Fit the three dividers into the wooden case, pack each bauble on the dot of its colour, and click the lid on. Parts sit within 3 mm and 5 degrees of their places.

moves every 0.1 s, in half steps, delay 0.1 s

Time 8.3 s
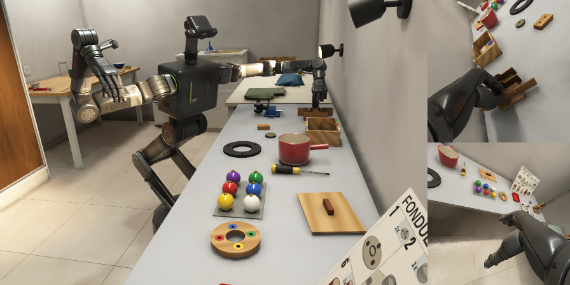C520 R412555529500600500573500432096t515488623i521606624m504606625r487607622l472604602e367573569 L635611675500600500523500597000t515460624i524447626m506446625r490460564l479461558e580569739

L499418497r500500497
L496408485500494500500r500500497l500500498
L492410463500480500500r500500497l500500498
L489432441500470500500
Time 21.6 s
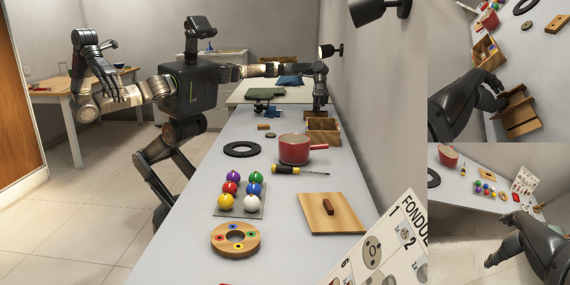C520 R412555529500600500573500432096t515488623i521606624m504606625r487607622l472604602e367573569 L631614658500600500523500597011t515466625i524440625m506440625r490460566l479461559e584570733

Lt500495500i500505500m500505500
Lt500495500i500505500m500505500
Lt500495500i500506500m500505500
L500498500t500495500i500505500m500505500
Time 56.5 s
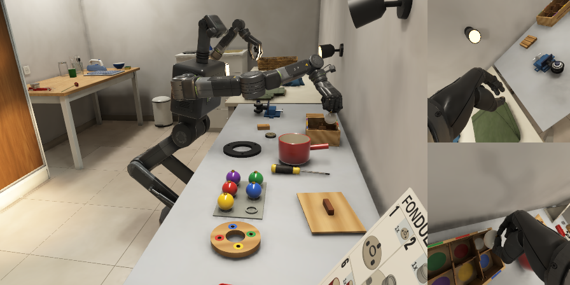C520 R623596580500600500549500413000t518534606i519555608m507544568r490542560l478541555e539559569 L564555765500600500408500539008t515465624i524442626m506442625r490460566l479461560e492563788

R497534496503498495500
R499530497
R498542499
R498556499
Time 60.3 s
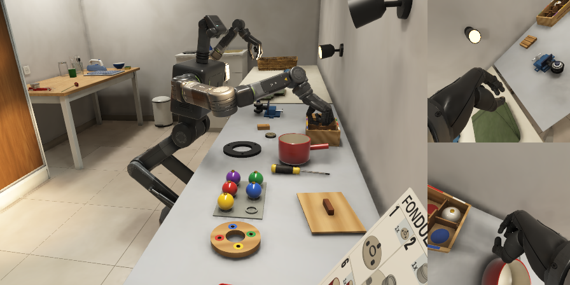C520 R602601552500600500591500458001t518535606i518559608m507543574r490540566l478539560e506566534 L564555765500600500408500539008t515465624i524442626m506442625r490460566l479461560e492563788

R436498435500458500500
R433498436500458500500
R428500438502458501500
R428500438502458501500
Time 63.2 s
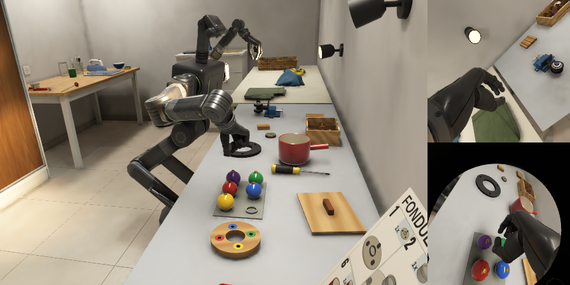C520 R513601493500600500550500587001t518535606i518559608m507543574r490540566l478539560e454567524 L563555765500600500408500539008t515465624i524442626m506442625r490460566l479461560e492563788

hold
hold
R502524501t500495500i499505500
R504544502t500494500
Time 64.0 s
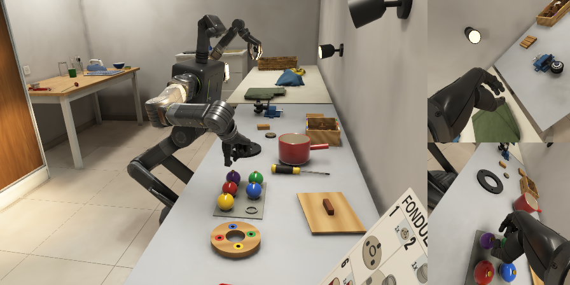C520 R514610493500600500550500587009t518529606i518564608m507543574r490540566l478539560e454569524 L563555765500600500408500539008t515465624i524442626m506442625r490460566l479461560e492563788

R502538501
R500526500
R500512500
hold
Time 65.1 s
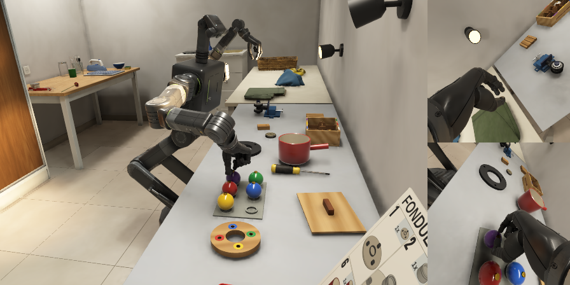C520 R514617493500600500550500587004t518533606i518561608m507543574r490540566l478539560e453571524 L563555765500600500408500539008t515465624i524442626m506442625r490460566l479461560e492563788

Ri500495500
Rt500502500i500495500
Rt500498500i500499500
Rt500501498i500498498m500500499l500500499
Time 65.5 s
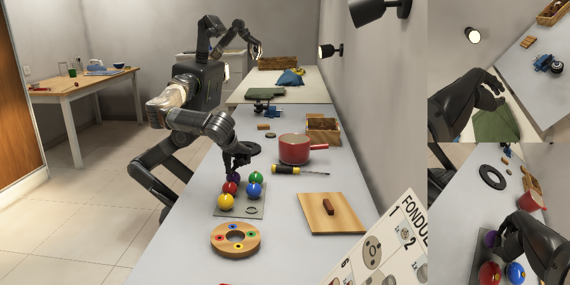C520 R514617493500600500550500587000t518534607i518556609m507543574r490540566l478539560e453571524 L563555765500600500408500539008t515465624i524442626m506442625r490460566l479461560e492563788

Rt501503498i501497498m500500497r500500497l501500497
Rt500502499
R500496500t500503499m500500497r500500497l501501497
R500490500i500496498m500500497r500500497l500500498
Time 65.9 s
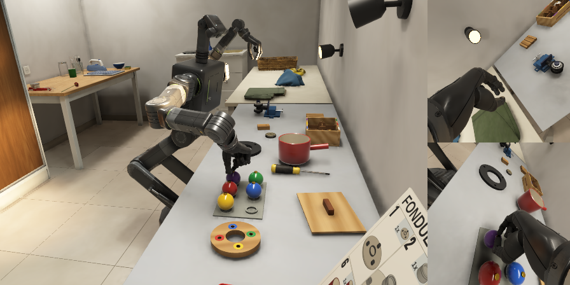C520 R514617493500600500550500587000t518534606i519555608m507543571r490540563l479539557e453571524 L563555765500600500408500539008t515465624i524442626m506442625r490460566l479461560e492563788

R501482498m500500497l500500498
R502476501m500500497r500501498l500501498
R502468501
R502456501m500501498r500501498l500501499
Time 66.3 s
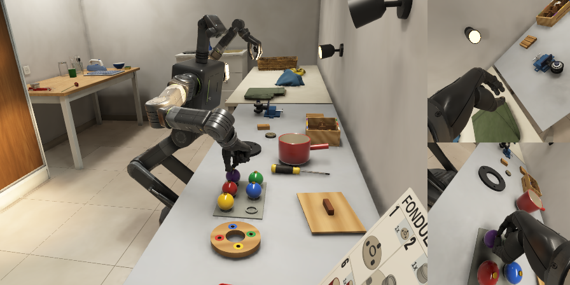C520 R514614493500600500550500587000t518534606i519555608m507543568r490540560l479540555e453570524 L563555765500600500408500539008t515465624i524442626m506442625r490460566l479461560e492563788

R504438502
R507418503502498501500e517476497
R522412519502494501500e524476496
R544418542500490500500
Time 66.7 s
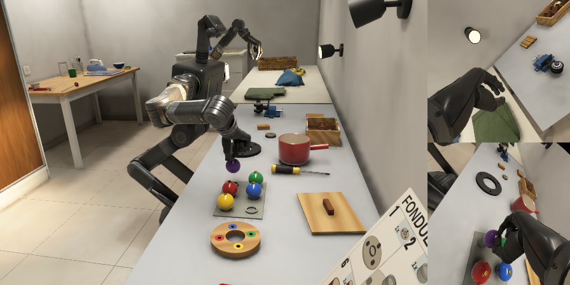C520 R514604493500600500549500587001t518534606i519555608m507544566r490541559l478541554e455568524 L563555765500600500408500539008t515465624i524442626m506442625r490460566l479461560e492563788

R565444563500486500500
R577470571500484500500t500504498i501496498m500500499r500501499l501500499
R571490568500484500500
R561498558500486500500
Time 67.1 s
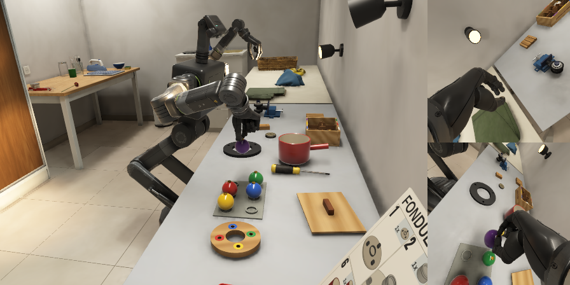C520 R525592503500600500542500591001t518534606i519555608m507544566r490541559l478541553e461565523 L563555765500600500408500539008t515465624i524442626m506442625r490460566l479461560e492563788

R539500539
R520500519502496501500
hold
hold
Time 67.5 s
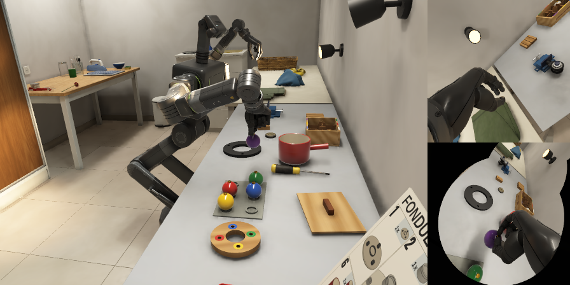C520 R533591512500600500536500593000t517534606i519555608m507544565r490542558l479541553e466566523 L564555765500600500408500539008t515465624i524442626m506442625r490460566l479461560e492563788

hold
hold
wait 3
B500500502
B499500510
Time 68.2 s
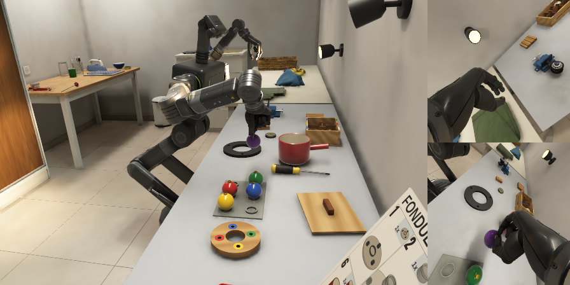C520 R534592512500600500536500593000t517534606i519555608m507544565r490542558l479541553e466566523 L563555765500600500408500539008t515465624i524442626m506442625r490460566l479461560e492563788

B498500521
R500498500 B497501532
B496501541
B495501551
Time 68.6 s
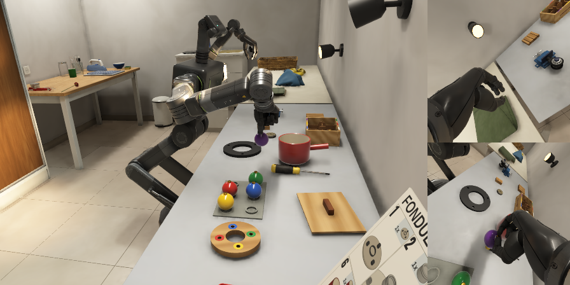C520 R545592518500600501528500596000t517534606i519555608m507544565r490542558l479541553e477566524 L553555773500600500405500531008t515465624i524442626m506442625r490460566l479461560e480563790

B494501560
B494501566
B493501573
B493501577
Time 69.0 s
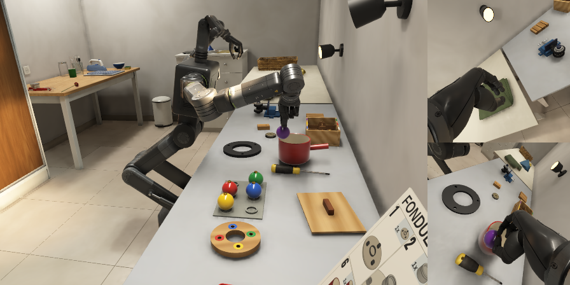C520 R566591533499600500512500599000t517534606i519555608m507544565r490542558l479541553e495566527 L532555786500600500401500515008t515465624i524442626m506442625r490460566l479461560e461563791

B493501580
B493501582
B492502582
B492502579
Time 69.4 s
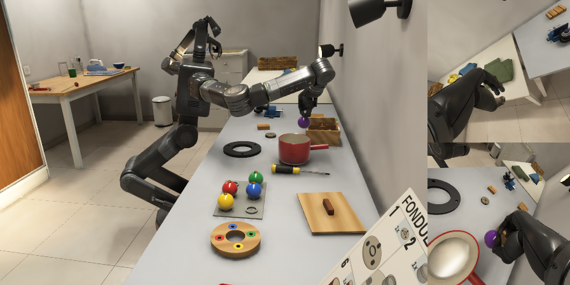C520 R591592560499600500488500599000t517534606i519555608m507544565r490542558l479541553e523566537 L499555798500600500400500491008t515465624i524442626m506442625r490460566l479461560e429563786

B493501576
B493501573
R501500498501500498500 B494501566
B494501559
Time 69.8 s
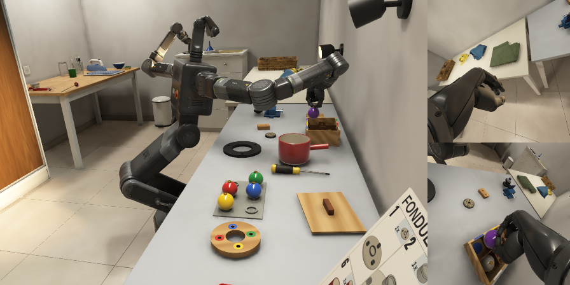C520 R608592591499600500466500594000t517534606i519555608m507544565r490542558l479541553e547566553 L465555802501600500405501470008t515465624i524442626m506442625r490460566l479461560e399563775

B495501551
B496501542
R502500501 B498500531
B499500519
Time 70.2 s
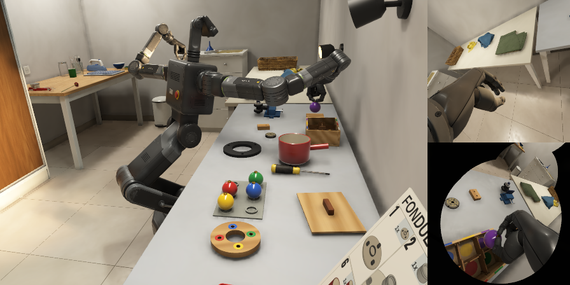C520 R615591612500600500453500588000t517534606i519555608m507544565r490542558l479541553e561566567 L443555801501600500410501456008t515465624i524442626m506442625r490460566l479461560e381563763

B499500509
hold
hold
hold
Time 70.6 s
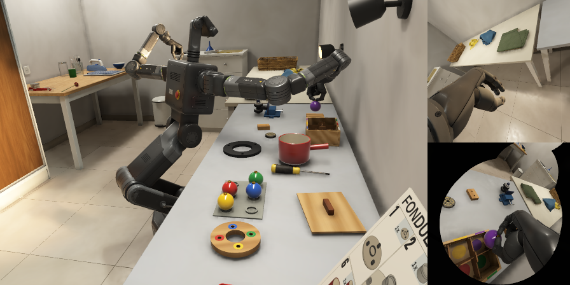C520 R616592615500600500451500587000t517534606i519555608m507544565r490542558l479541553e565566571 L440555800500600500411501454008t515465624i524442626m506442625r490460566l479461560e377563760

hold
R503516499
R502530496
R501528498
hold
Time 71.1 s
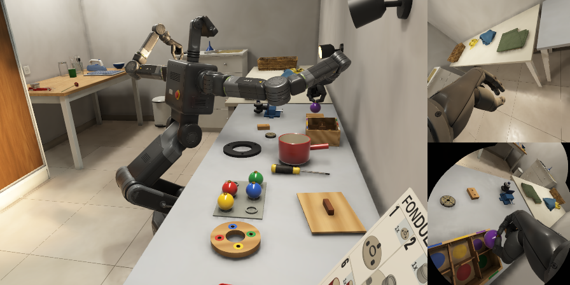C520 R617594615500600500451500587000t517534606i519555608m507544565r490542558l479541553e564567570 L440555800500600500411500454008t515465624i524442626m506442625r490460566l479461560e377563760

hold
hold
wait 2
R501516498
R501532498503500499500
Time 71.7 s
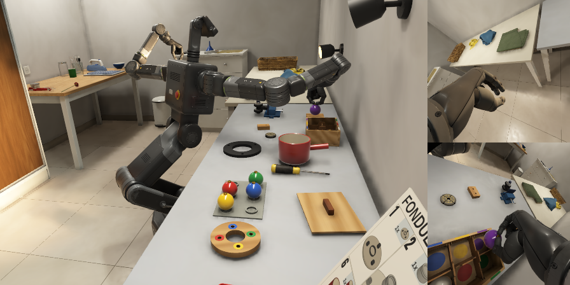C520 R617596615500600500451500587000t517534606i519555608m507544565r490542558l479541553e564568570 L440555800500600500411500454008t515465624i524442626m506442625r490460566l479461560e377563760

R500536500
R500532500503500499500
R500542500
R500558500
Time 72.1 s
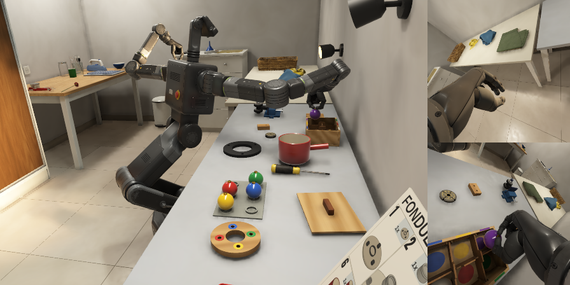C520 R617602615501600502451499587000t517534606i519555608m507544565r490542558l479541553e563569569 L440555800500600500411500454008t515465624i524442626m506442625r490460566l479461560e377563760

R500562500t501504499m500500499r499501499
R502552501
R502536501
R499524502
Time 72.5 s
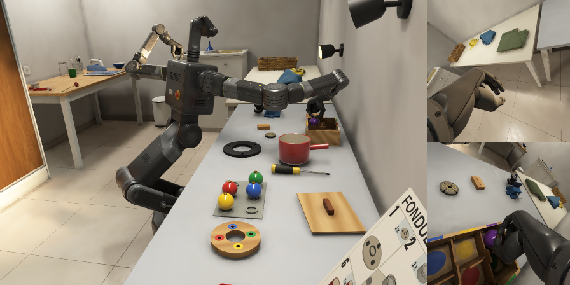C520 R617613615501600502451499587000t518534607i519555608m507544564r490542557l479541553e561572568 L440555800500600500411500454008t515465624i524442626m506442625r490460566l479461560e377563760

R499512502
R500506500
hold
hold
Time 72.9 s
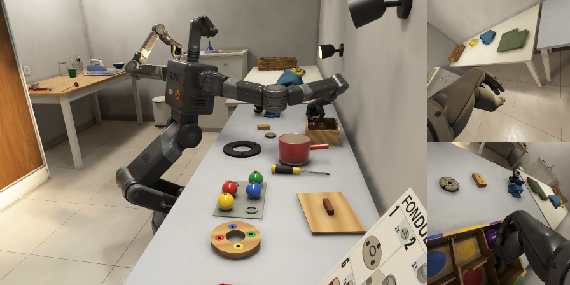C520 R616617615501600502451499587000t518534607i519555608m507544564r490542557l479541553e561573567 L440555800500600500411500454008t515465624i524442626m506442625r490460566l479461560e377563760

Rt501503498
Rt500502499i500497499m500500501r500500501
Rm500500502r500499502l500500501
R500492500i500497498m500500503l500500502
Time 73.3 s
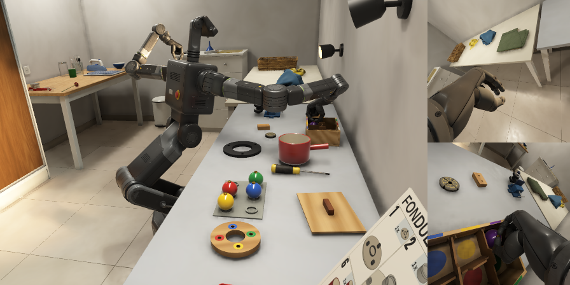C520 R617617615501600502451499587000t518534607i519555608m507544565r490542558l479541553e561573567 L440555800500600500411500454008t515465624i524442626m506442625r490460566l479461560e377563760

R500476500r500500502
R502460501
R502452501
R502446501
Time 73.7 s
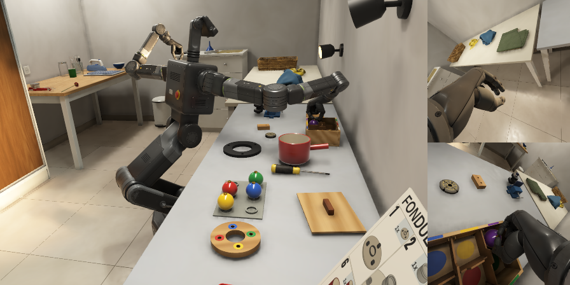C520 R617613615501600502451499587000t518534607i519555608m507544567r490542560l478541554e561572567 L440555800500600500411500454008t515465624i524442626m506442625r490460566l479461560e377563760

R502436501e506480505
R499434502e506478505
R499440502
R499458502
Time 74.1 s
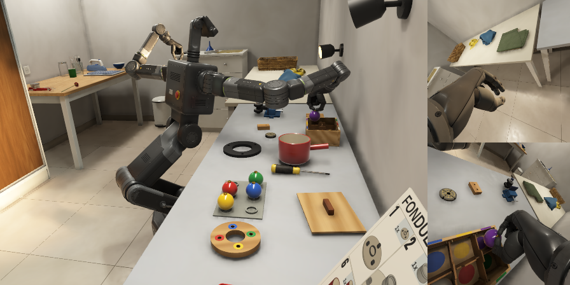C520 R617600615501600502451499587000t518534607i519555608m507544567r490542560l478541555e563568569 L440555800500600500411500454008t515465624i524442626m506442625r490460566l479461560e377563760

hold
hold
hold
R503514499496500500500
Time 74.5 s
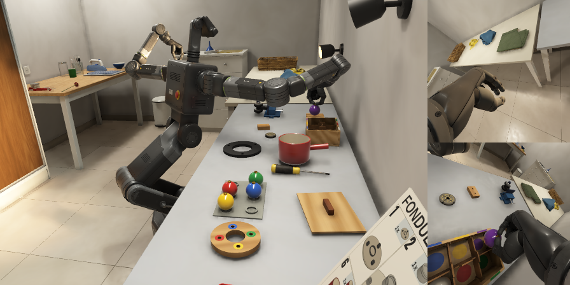C520 R616596615501600502451499587000t518534607i519555608m507544567r490542560l478541555e563568569 L440555800500600500411500454008t515465624i524442626m506442625r490460566l479461560e377563760

R504528497490500497500
R501534498
R500532500
R500544500498500499500
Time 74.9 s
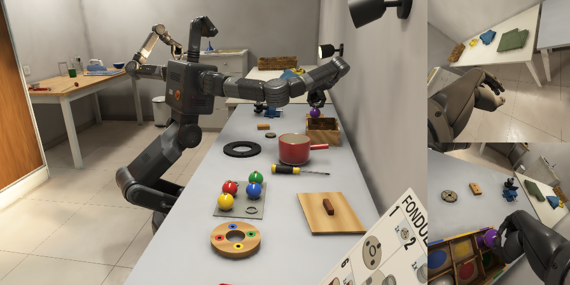C520 R617600615502600498451503587000t518534607i519555608m507544567r490542560l478541555e563569569 L440555800500600500411500454008t515465624i524442626m506442625r490460566l479461560e377563760

R500558500
R500562500
R502552501
R502536501
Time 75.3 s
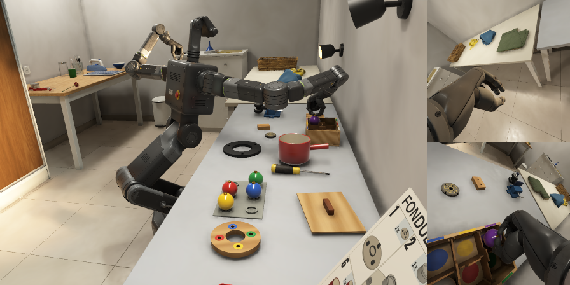C520 R617612614502600497451504587000t518534607i519555608m507544567r490542560l478541555e562572568 L440555800500600500411500454008t515465624i524442626m506442625r490460566l479461560e377563760

R500524500
R500512500
R500506500
hold
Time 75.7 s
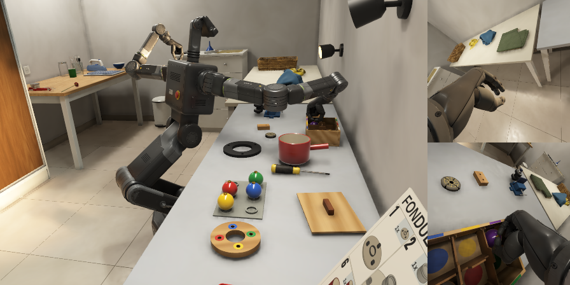C520 R617616614502600497451504587000t518534607i519555608m507544567r490542560l478541555e562573568 L440555800500600500411500454008t515465624i524442626m506442625r490460566l479461560e377563760

hold
hold
hold
Lt500505501i500493501m500502497
Lt500519503i499477503m499512485
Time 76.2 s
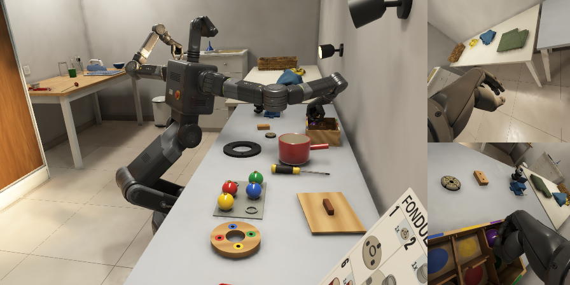C520 R617617614502600497451504587000t518534607i519555608m507544567r490542560l478541555e562573568 L440555800500600500411500454008t515465624i524441626m506442625r490460566l479461560e377563760

Lt500533502i495464501m499517466
Lt500538498i492463497m499510459
Lt500529496i493476495m501501469
Lm501498485
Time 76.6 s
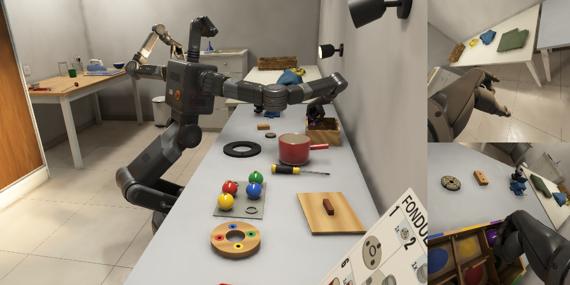C520 R617617614502600497451504587000t518534607i519555608m507544567r490542560l478541555e562573568 L440555800500600500411500454063t515506625i517398625m505458580r490460566l479461560e377563760

Lm501499494
hold
Ri500499500 L505500498t501494501i500502501
Rt500501500 L525506485500504500500t500488502i499508502
